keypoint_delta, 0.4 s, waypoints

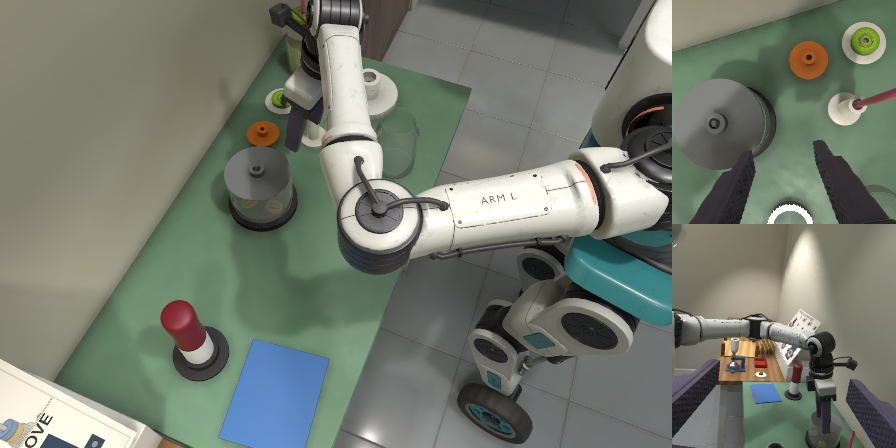R 291 424 838, -57 13 -81, -82 1 58, 128. L -53 741 630, -21 97 9, 50 2 87, 60. Base. Camera 897, 0 86 51, 100 0 0

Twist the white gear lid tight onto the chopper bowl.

R500500500 L571489622548504476512504504 B500500500
